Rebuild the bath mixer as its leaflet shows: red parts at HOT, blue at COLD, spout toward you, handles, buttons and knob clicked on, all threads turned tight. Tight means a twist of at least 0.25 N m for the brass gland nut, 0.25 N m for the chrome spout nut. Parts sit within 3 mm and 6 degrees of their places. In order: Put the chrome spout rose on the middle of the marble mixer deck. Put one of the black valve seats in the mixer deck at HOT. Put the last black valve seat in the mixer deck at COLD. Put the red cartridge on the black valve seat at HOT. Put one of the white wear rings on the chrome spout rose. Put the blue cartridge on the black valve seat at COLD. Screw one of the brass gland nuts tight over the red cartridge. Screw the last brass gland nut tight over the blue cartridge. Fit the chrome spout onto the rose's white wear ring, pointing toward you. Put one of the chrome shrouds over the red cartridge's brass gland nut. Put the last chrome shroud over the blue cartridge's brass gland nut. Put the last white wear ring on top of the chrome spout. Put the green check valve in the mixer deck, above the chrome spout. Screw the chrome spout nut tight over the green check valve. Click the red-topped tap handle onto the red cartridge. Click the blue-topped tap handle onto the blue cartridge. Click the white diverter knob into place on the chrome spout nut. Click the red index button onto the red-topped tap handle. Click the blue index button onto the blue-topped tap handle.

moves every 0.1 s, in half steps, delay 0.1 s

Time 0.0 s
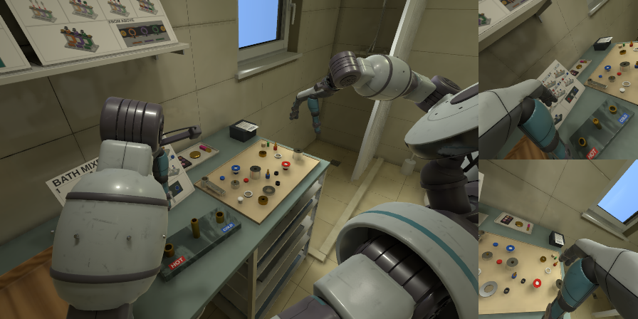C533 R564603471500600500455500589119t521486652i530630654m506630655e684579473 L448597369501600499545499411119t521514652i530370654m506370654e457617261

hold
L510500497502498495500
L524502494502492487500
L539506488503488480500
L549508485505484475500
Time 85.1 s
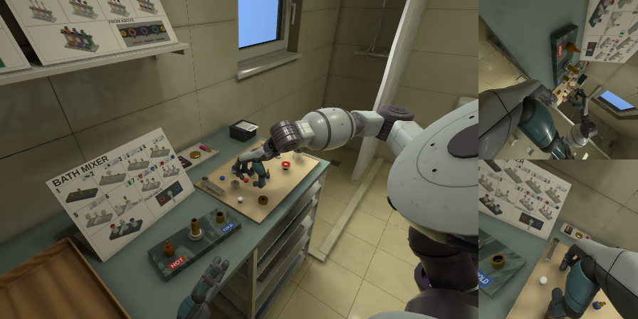C533 R511648439494600492430501571026t524525633i525591635m509554593e646600458 L485631335551447568503422437119t521514652i530370654m506370654e522705211

R577522584508534494500e560504488
R573520581507532492500e551504489
R567518573507530492500e544502490
R555516561505524493500e538502491
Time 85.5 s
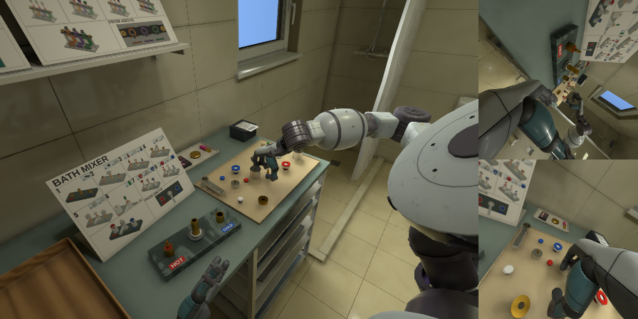C533 R527652455497600497448501586026t524525633i525591635m509554593e658600455 L485631335551447568502422437119t521514652i530370654m506370654e522705211

R543516547504518495500e528504492
R524516528503512496500
R511520512
R499512503
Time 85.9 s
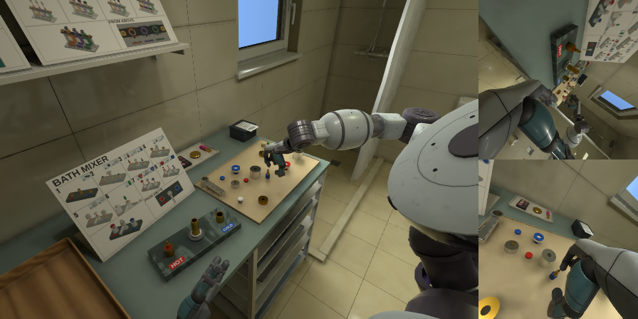C533 R535656463499600499459500591026t524525633i525591635m509554593e662601454 L485631335551447568502422437119t521514652i530370654m506370654e522705211

R500506500502500499500
R500500500
hold
hold
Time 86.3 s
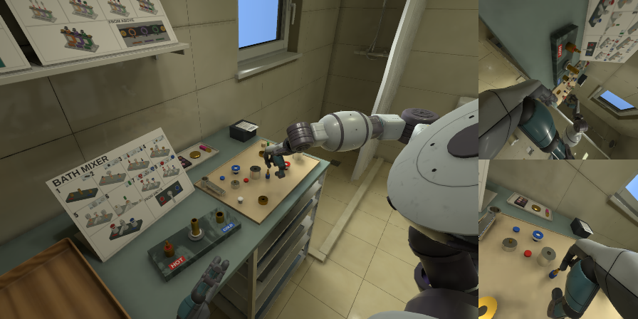C533 R535657464500600500459500591026t524525633i525591635m509554593e661602454 L485631335551447568502422437119t521514652i530370654m506370654e522705211

hold
R494496510t500504500i500496500
R486494521t500507500i500495500
R479504534t500505500i500495500
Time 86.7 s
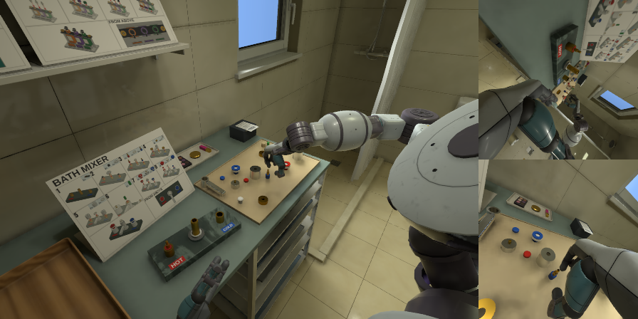C533 R534656466500600500459500591022t524528633i525588635m509554593e660602454 L485631335551447568502422437119t521514652i530370654m506370654e522705211

R477520537t500503500i500495500
R483538527t500501500i500495500
R490546512t500501500e492508502
R499540503t500502500i500498500
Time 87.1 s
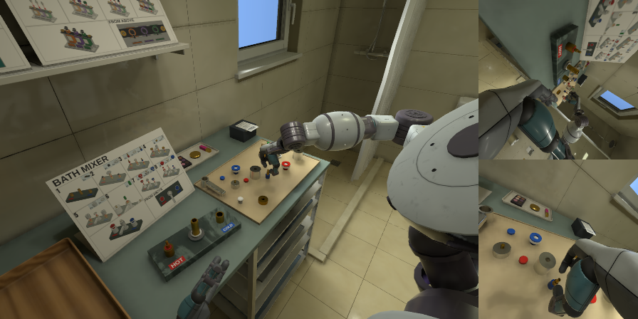C533 R531663471500600500459500591016t524532633i526582635m509554593e657603455 L485631335551447568502422437119t521514652i530370654m506370654e522705211

R500526500t500503500i500499500
Rt500500499i500499500
R500504500t500502499i500496499m500500498
Rt500502500i500499500m500500501
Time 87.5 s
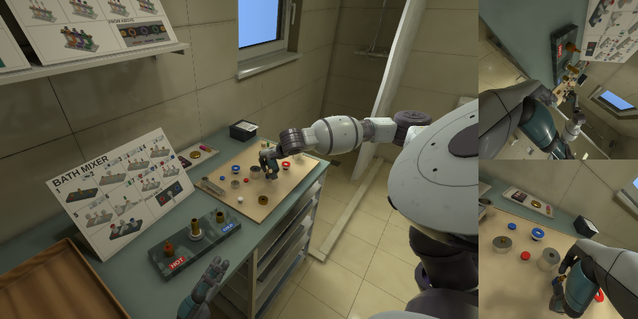C533 R531666471500600500459500591012t524534633i526579635m509554592e657604455 L485631335551447568502422437119t521514652i530370654m506370654e522705211

Rt500501500i500499500m500501500
Rt500501500i500502500m500500501
hold
Ri500498500
Rt500504500i500496500
hold
Rt500504500i501495500
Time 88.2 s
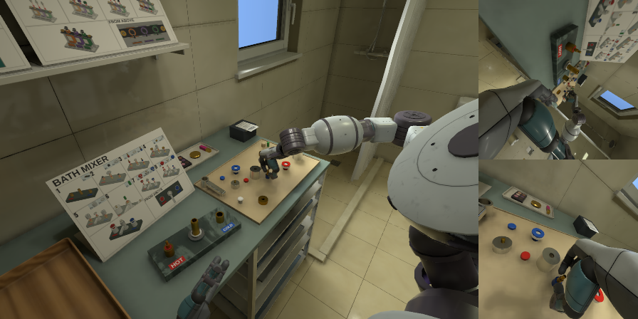C533 R531666471500600500459500591008t524537633i526578635m509554593e657604455 L485631335551447568502422437119t521514652i530370654m506370654e522705211

Ri500495500
Rt500502500
Rt500502500i500495500
Rt500503500i501495500
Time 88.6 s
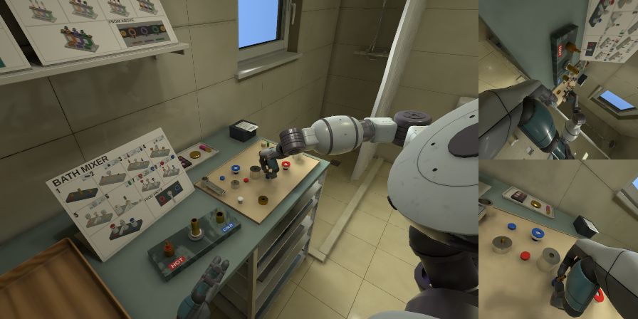C533 R531666471500600500459500591003t524540633i527573635m509554593e657604455 L485631335551447568502422437119t521514652i530370654m506370654e522705211

Rt500504500
Rt500499500i500500499
Rt500501499i500498498m500500499
Rt500502499i500497498m500499496
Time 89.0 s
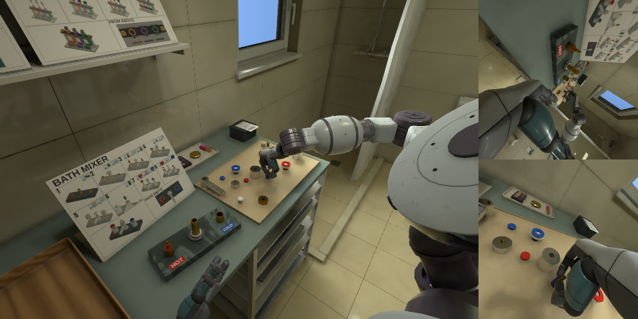C533 R531666471500600500459500591001t524541633i527570635m509554593e657604455 L485631335551447568502422437119t521514652i530370654m506370654e522705211

Rt501504499
Rm500500496
Ri501497499m500500496
Rm500500496
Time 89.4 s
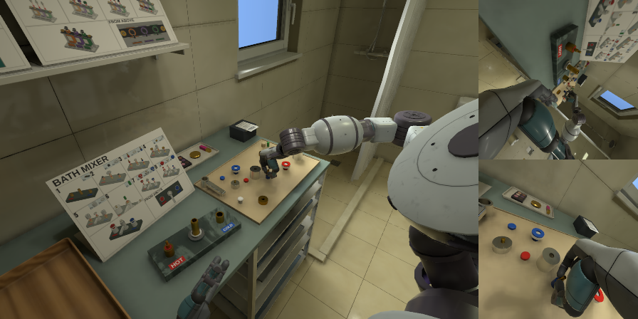C533 R531666471500600500459500591000t524542633i527570635m509554588e657604455 L485631335551447568502422437119t521514652i530370654m506370654e522705211

Rm500500496
Rm500500496
R500492500
R500482500m500501497
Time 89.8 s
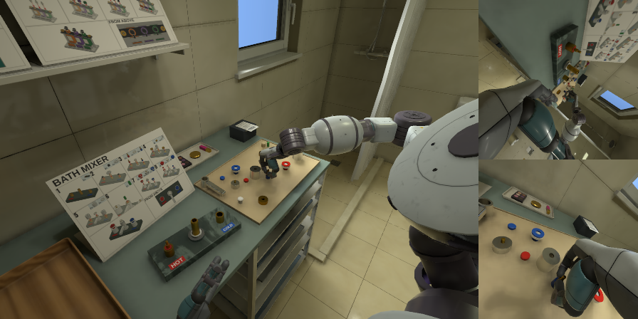C533 R531666471500600500459500591000t524542633i528570635m509554583e657604455 L485631335551447568502422437119t521514652i530370654m506370654e522705211

R499462498500498500500
R495448491500494500500
R480444472500486500500
R463450452500476500500e480482506
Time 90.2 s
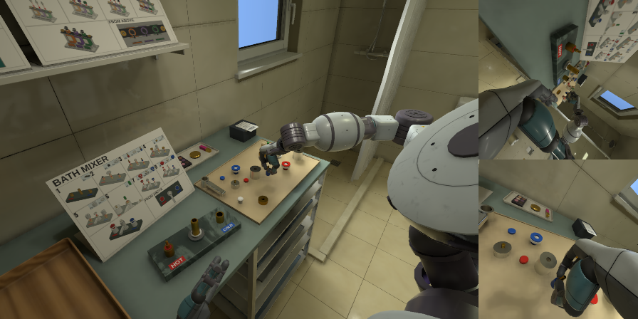C533 R530658470500600500456500590000t524542633i528570635m509555581e657602455 L485631335551447568502422437119t521514652i530370654m506370654e522705211

R447468431500468500500e459484508
R438482418500464500500e448490510
R435490408497464499500e442496511
R433488409498464501500e439496510
